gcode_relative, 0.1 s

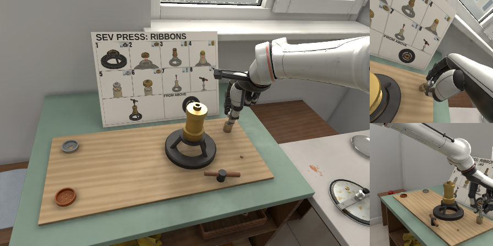R 793 -298 83, -1 0 -100, 86 -51 -1, 21, tips 21 45 177, 33 87 178, 9 86 178, -14 57 94, -30 56 84. Camera 343 163 559, 64 -40 -65, -46 -88 10

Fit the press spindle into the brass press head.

G91 G1 X0.0 Y0.0 Z0.0 A0.0 B0.0 C0.0 S4.4
